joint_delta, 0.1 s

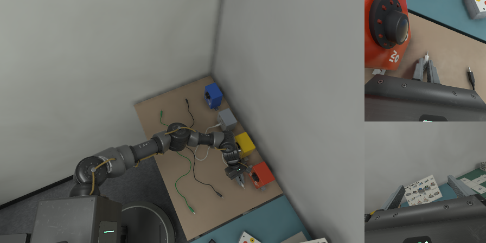R joints 5 73 47 142 -65 -22 -54, 473 -447 508, 99 13 -7, 12 -98 -13, 110. L joints 60 31 -65 47 -57 9 -148, 683 264 18, 29 -56 -78, -88 -47 0, 11. Torso joints 770. Base. Camera 396 77 1200, 0 43 -90, 100 -7 -3

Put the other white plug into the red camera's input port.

R500500502501499501501500 L463539546620514423587489 B500500500
